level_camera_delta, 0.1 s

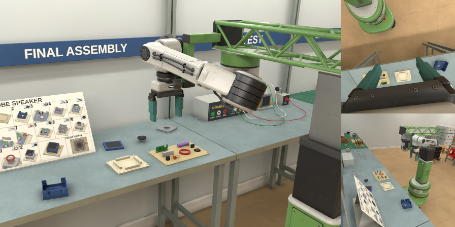R -6 400 1186, 0 100 0, -83 0 -55, 94. Base. Camera 732, 1 31 95, 100 -3 0

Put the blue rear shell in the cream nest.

R500500500500500500500 B511505510
